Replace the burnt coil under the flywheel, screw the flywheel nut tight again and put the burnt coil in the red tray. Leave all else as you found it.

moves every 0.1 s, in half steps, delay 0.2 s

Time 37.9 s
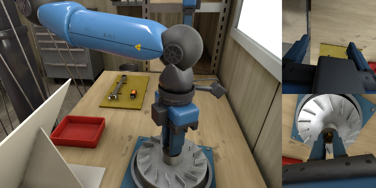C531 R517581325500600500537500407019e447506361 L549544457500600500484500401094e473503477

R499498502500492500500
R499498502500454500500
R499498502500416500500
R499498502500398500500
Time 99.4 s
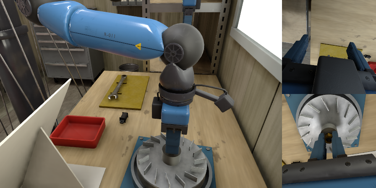C531 R517580325500600500475500403018e447506361 L549544457500600500484500401094e473503477

hold
R498504501500500500510
R498504501500500500509
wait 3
R500500500
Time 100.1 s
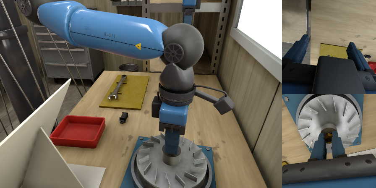C531 R517581325500600500473500404027e447506361 L549544457500600500484500401094e473503477

R500498500500494500500
R500498500500456500500
R500498500500414500500
R500500500500398500500
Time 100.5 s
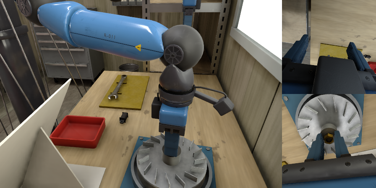C531 R517581325500600500487500401027e447506361 L549544457500600500484500401094e473503477

R500500500500396500500
R500498500500394500500
R500498500500394500500
R498500501500394500500
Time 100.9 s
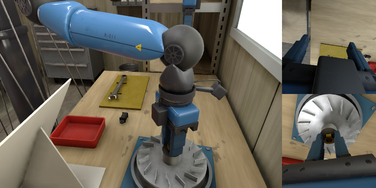C531 R517581325500600500553500415027e447506361 L549544457500600500484500401094e473503477

R498500501500394500500
R500500500500394500500
R500498500500396500500
R500498500500396500500
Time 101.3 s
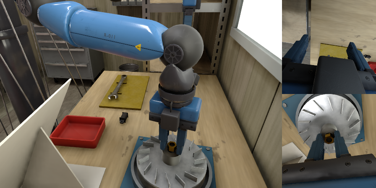C531 R517581325500600500598500480027e447506361 L549544457500600500484500401094e473503477

R498500501500394500500
R498500501500394500500
R500500500501396502500
R500498500501396502500
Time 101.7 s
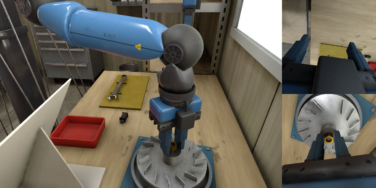C531 R517581325500600500582500557027e447506361 L549544457500600500484500401094e473503477

R500498500500394500500
R500500500500394500500
R500500500500394500500
R500498500500394500500
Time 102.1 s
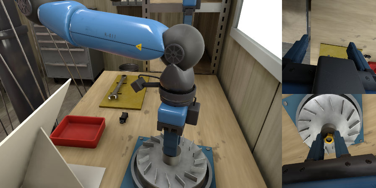C531 R517581325500600500507500600027e448506361 L549544457500600500484500401094e473503477

R498498501500396500500
R498498501500396500500
R500500500500394500500
R500500500500394500500
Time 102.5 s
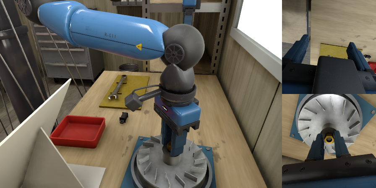C531 R517581325500600500441500580027e447506361 L549544457500600500484500401094e473503477

R500500500500394500500
R500498500500394500500
R500498500500402500500
R500498500500440500500
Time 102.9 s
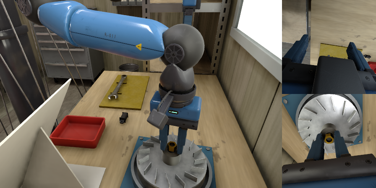C531 R517581325500600500401500512027e448506361 L549544457500600500484500401094e473503477

R498500501500480500500
hold
R500500500500500500473
hold
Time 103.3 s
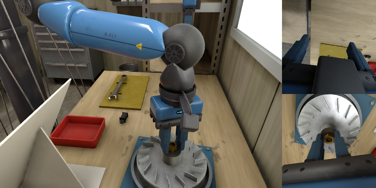C531 R517581325500600500403500475027e447506361 L549544457500600500484500401094e473503477

hold
hold
hold
hold
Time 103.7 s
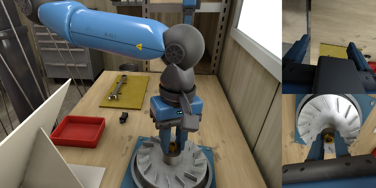C531 R517581325499600500403499475019e448506361 L549544457500600500484500401094e473503477

R500498500499508498500
R500498500499544498500
R500498500500584500500
R500500500500602500500
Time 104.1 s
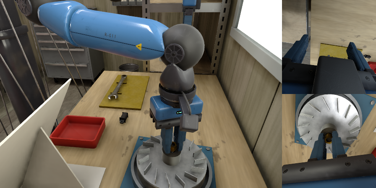C531 R517581325500600500402500482018e447506361 L549544457500600500484500401094e473503477

R500500500500606500500
R500500500500606500500
R500500500500606500500
R500500500500606500500
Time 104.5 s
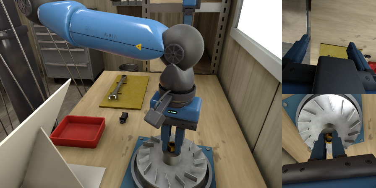C531 R517581325500600500417500556018e448506361 L549544457500600500484500401094e473503477

R500500500500604500500
R500500500500604500500
R500500500500606500500
R500500500500606500500
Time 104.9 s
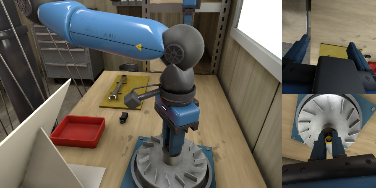C531 R517581325500600500492500600018e448506361 L549544457500600500484500401094e473503477

R500500500500606500500
R500500500500606500500
R500500500500606500500
R500500500500606500500
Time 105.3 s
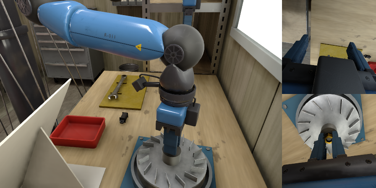C531 R517581325500600500567500574018e448506361 L549544457500600500484500401094e473503477

R500500500500604500500
R500500500500604500500
R500500500500606500500
R500500500500606500500
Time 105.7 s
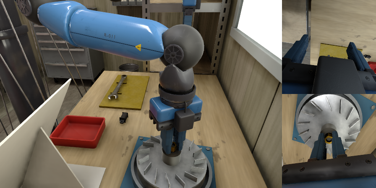C531 R517581325500600500600500504018e447506361 L549544457500600500484500401094e473503477

R500500500500606500500
R500500500500606500500
R500500500500606500500
R500500500500604500500
